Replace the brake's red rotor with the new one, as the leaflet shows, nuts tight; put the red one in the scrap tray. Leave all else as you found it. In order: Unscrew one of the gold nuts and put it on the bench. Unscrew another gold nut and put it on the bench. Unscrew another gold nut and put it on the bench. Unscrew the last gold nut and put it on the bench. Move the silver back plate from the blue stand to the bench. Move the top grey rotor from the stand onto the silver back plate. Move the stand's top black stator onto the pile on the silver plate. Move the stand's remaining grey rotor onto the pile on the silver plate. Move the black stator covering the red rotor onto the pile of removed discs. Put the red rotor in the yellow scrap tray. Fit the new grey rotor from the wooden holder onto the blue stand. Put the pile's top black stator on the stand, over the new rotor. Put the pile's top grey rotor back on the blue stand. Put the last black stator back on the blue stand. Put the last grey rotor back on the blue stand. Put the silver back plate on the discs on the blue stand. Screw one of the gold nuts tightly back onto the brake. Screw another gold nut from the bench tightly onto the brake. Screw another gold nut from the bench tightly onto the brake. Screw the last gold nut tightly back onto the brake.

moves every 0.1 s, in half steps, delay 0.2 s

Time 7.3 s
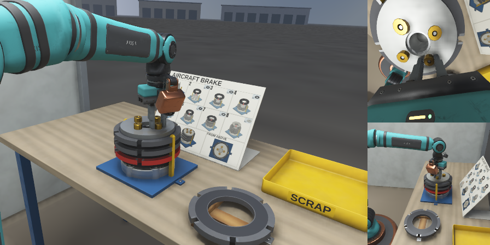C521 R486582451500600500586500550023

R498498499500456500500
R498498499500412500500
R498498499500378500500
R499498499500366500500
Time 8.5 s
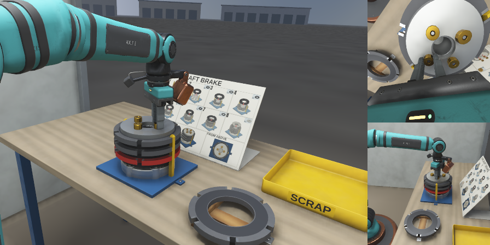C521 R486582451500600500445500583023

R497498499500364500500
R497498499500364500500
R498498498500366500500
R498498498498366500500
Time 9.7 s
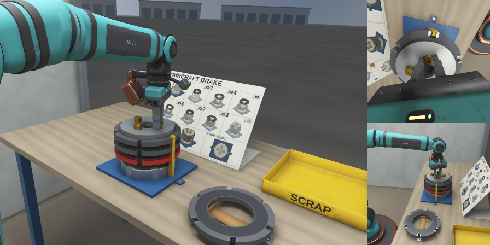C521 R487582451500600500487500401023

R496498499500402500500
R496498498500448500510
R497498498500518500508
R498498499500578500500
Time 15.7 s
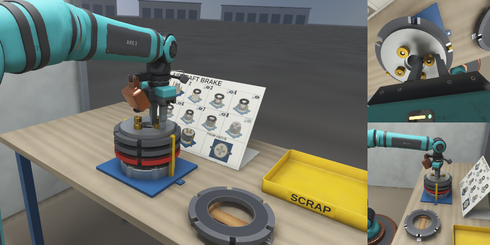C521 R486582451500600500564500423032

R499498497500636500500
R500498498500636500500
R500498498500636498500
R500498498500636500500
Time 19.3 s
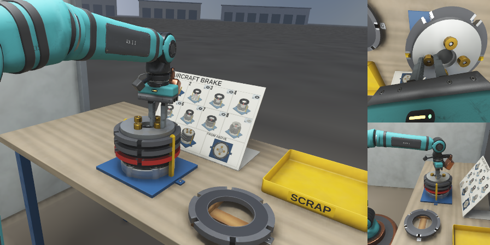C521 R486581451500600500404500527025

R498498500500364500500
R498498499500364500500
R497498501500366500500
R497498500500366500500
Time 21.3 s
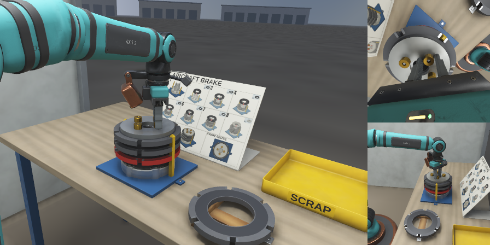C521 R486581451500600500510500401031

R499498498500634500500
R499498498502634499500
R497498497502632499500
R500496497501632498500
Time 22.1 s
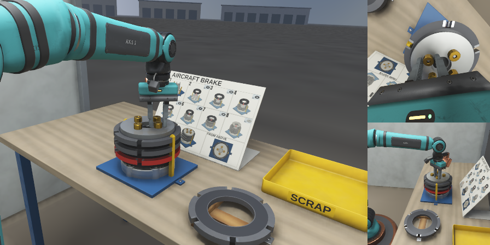C521 R486581451500600500400500493031

R499498498502634499500
R499498498502634499500
R499498499500634500500
R498496499500634500500
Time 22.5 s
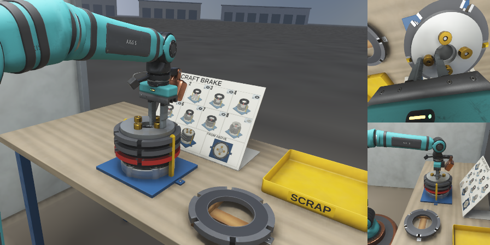C521 R486581451500600500426500567031

R500498500498634499500
R500498498498634500500
R498498498500634500500
R498498498500634500500
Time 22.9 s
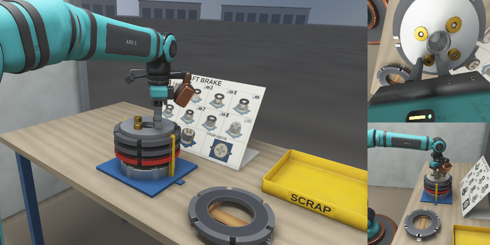C521 R486581451500600500498500600031

R497496499500632500500
R499498498500632500500
R499498499500634500500
R499498497500634500500
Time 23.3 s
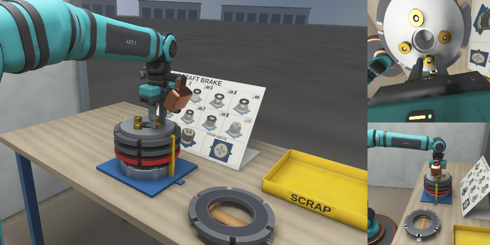C521 R486581451500600500570500571031

R499498497500602500500
R500498498500556500469
R500498498500488500500
R500496500500428500500
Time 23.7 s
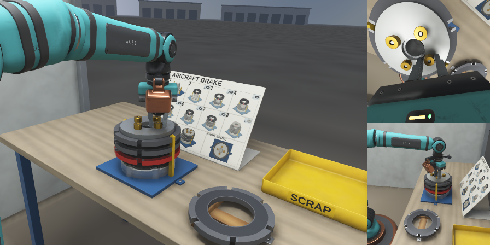C521 R486581451500600500600500502031

R498496500500386500500
R498496500500368500500
R498496499500364500500
R498496499500364500500
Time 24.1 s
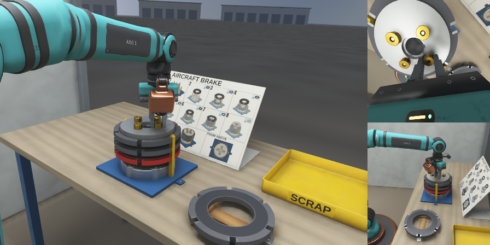C521 R487581451500600500596500528025

R498496499500364500500
R497496500500364500500
R497494499500364500500
R498494499500364500500
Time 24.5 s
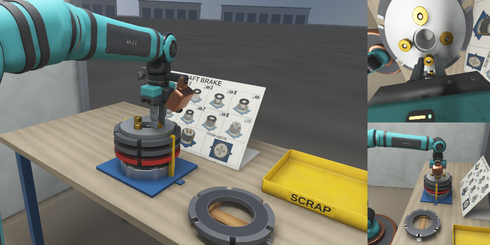C521 R487581451500600500546500589025

R496494498500364500500
R496494497500364500500
R496494499500366500500
R497494498500366500500
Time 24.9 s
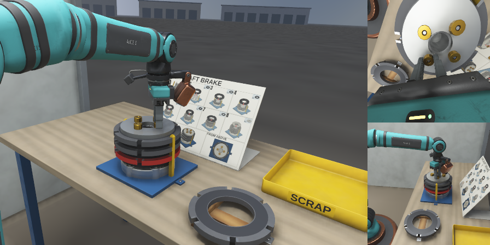C521 R487581451500600500467500594025

R497494497500366500500
R498494497500364500500
R497494497500364500500
R498492498500364500500
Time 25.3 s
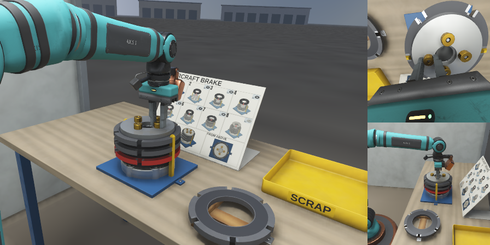C521 R487581451500600500409500541025

R498492498500366500500
R498492498500366500500
R499492497500366500500
R498492499500364500500
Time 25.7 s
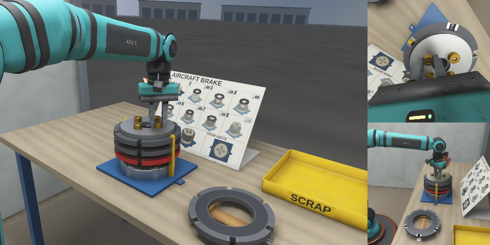C521 R486581451500600500408500462025

R499492499500364500500
R499492498500364500500
R497492499500366500500
R498492498500366500500
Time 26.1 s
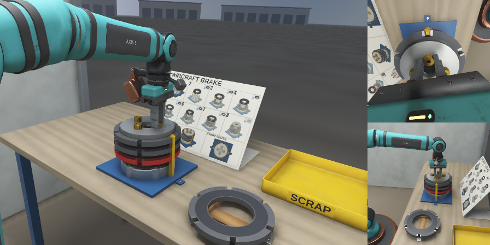C521 R486581451500600500464500407025

R498492498500382500500
R499492498500422500500
hold
hold
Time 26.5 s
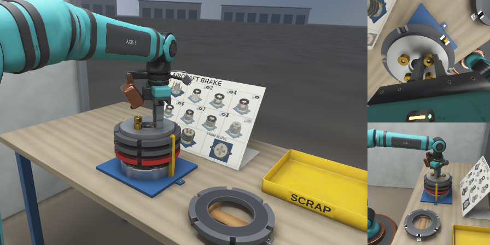C521 R486581451500600500541500409025

hold
R498498499
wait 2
R498496499
hold
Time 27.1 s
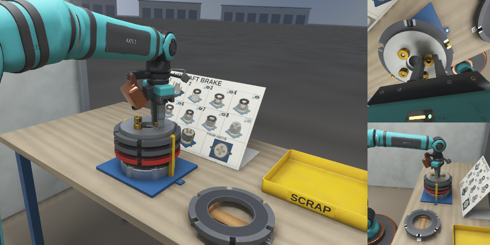C521 R486580451500600500555500416025

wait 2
R498486499
R500476500500502500500
R509462497500516500500
R524458492502534501500
R557466481502562501500
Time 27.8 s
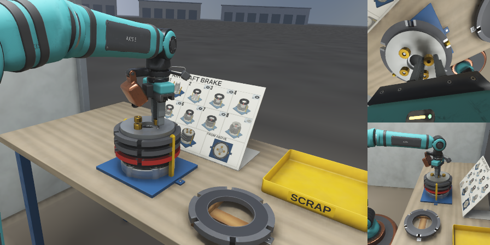C521 R486578451500600500554500416025

R589480471500584500500
R613500464500604500500
R623514461499616498500
R621534463500624498500
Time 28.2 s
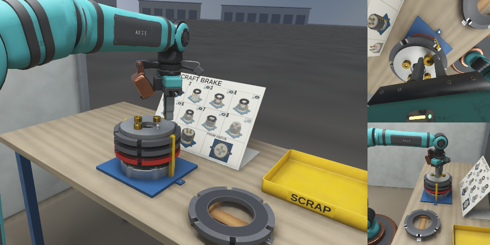C521 R497573448499600500519500402025

R612550464500630498500
R598570470499634498500
R582584473499634498500
R567602478499634498500
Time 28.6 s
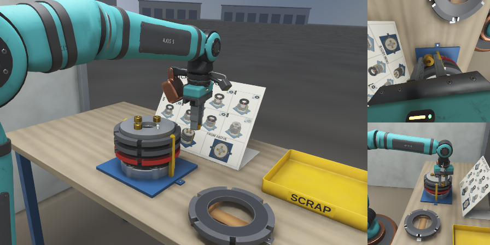C521 R518579442499600500447500415025

R552614482500632500500
R535624487501628498500
R522626490501618498500
R511614495500592498500
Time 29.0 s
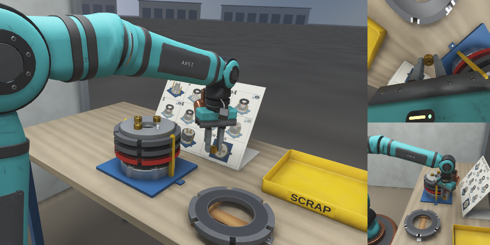C521 R529597439499600500402499480025

R504594498500564498500
R500568498500534500500
R498546499
R497522499
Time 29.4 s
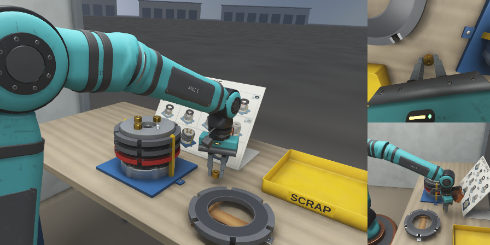C521 R532617438500600500405500532025

hold
hold
hold
R497498499499500498510
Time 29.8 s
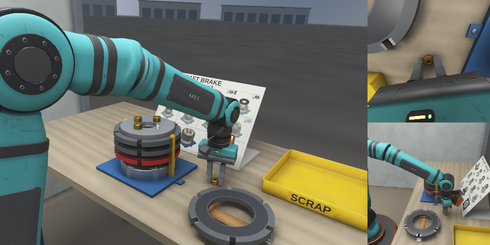C521 R532621438500600500407500536025

R497498499499500498509
R497496499
R497486499
R497474499500502500500
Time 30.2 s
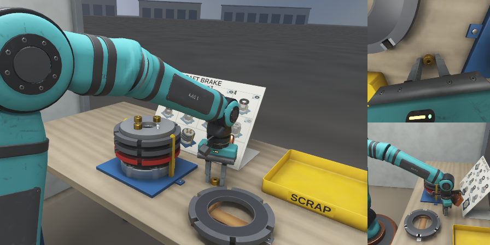C521 R532622438500600500406500535034

R497452499500508500500
R497432499500520500500
R496404500500542500500
R492384501500562500500
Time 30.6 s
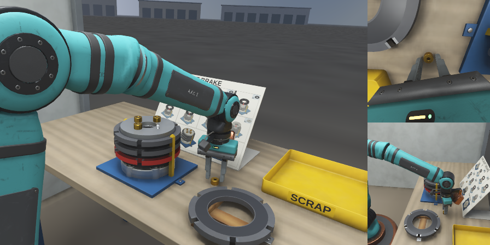C521 R532617438500600499407500538034

R485370505500580500500
R475366509500588500500
R460370515500596500500
R444378520500600500503
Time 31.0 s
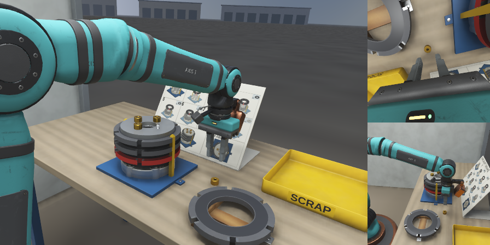C521 R531597439500600500428500569034

R424398531500602500500
R404422539500602500500
R387452544500594500500
R378476548500588500500
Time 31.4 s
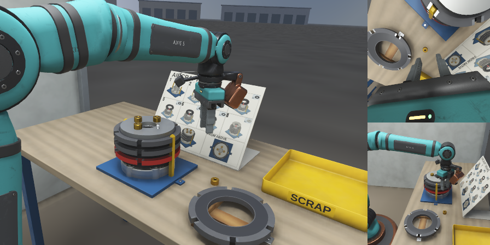C521 R521577443500600500479500598037

R375492549500580500500
R374498552500578500500
R373500552501578502500
R374500552501578502500
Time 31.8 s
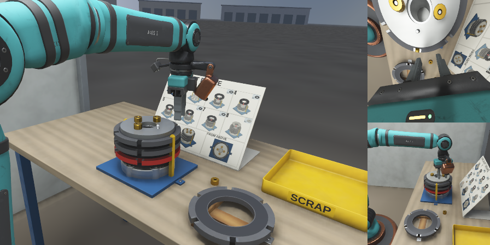C521 R500573451501600499531500595037

R377500550501576502500
R386504546501572502500
R413520535501560501500
R444536523501546501500
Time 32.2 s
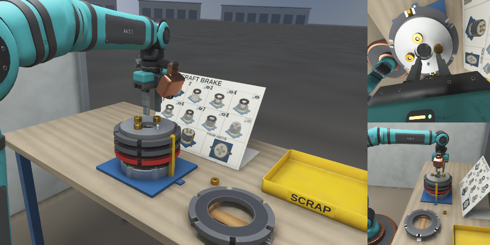C521 R479573460500600499570500571037

R474544511500526500500
R491540503
R498526499
R499512497
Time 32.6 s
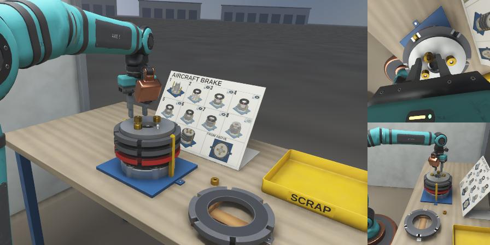C521 R469579465500600500586500550037

hold
hold
hold
R498498499502500501463
hold
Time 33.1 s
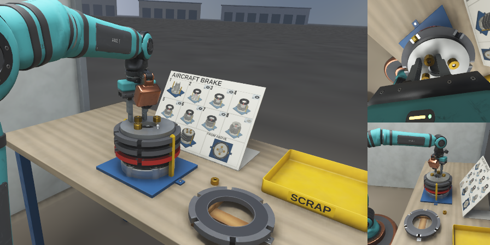C521 R469582464500600500586500550037

hold
hold
R499498497500476500500
R499496497500434500500
R499496497500392500500
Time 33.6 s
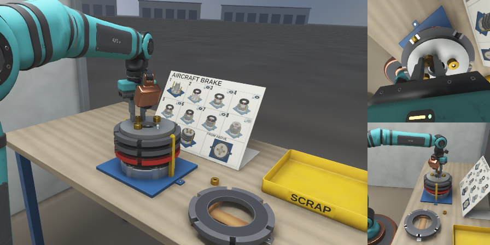C521 R469582465500600500586500550023

R500496497500370500500
R499496499500366500500
R499496498500366500500
R499496498500366500500
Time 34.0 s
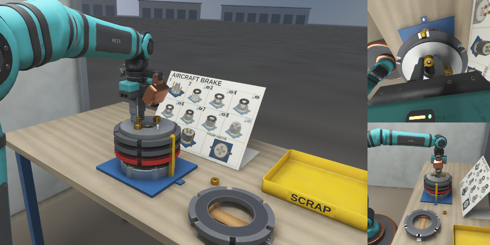C521 R469582465500600500559500581023

R500498500500366500500
R500498500500364500500
R500498500500364500500
R500498500500364500500
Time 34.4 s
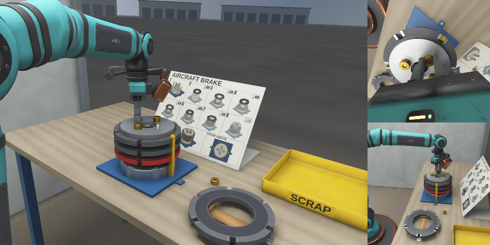C521 R469582464500600500473500596023

R500498500500366500500
R500498503500366500500
R499498503500366500500
R499498502500366500500
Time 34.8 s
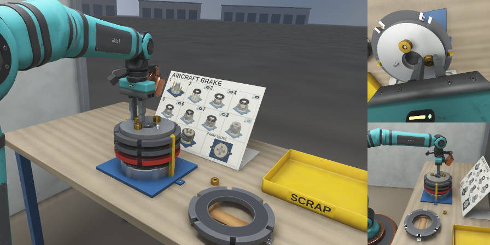C521 R469582464500600500411500546023

R498498502500364500500
R498498502500364500500
R497498501500364500500
R496498502500366500500
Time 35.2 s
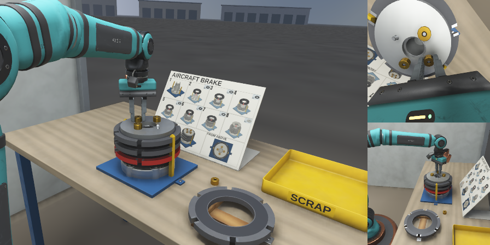C521 R470582464500600500405500468023

R496498502500366500500
R496498501500366500500
R496498500500364500500
R496498501500364500500
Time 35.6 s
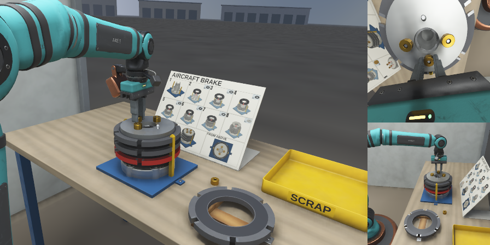C521 R470582464500600500458500409023

R496498500500366500500
R494498499500382500500
R494498498500424500500
R495498497500482500510
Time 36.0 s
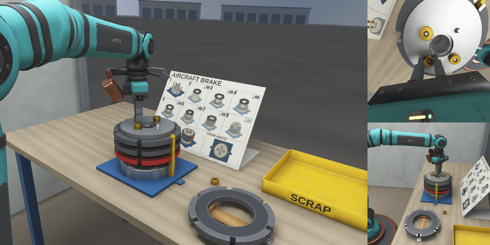C521 R470582465500600500537500407023

R494498498500550500508
R497498497500600500500
R500498500500628500500
R501498498500634500500
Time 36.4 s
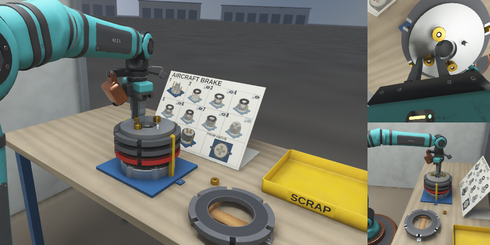C521 R469582464500600500558500418032

R500498498500636500500
R500498498500636500500
R500498498502636500500
R499498498502636499500
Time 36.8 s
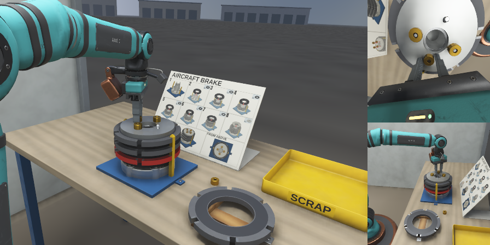C521 R469582465500600500484500401031

R499496498502636499500
R499496499500636500500
R498498499500636500500
R499498497500634500500
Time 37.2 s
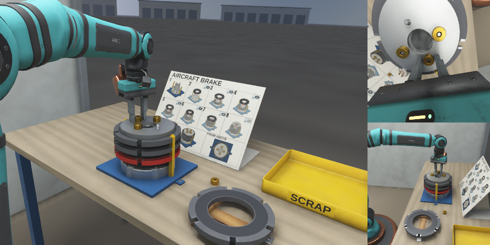C521 R469582464500600500417500445031

R500498498502634500500
R500498498502636500500
R500498498500636500500
R499498498500636500500
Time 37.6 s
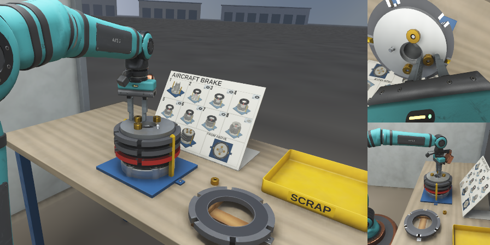C521 R469582465500600500403500522031

R499498498499636498500
R500498497499636499500
R499496497500636500500
R499498497500634500500
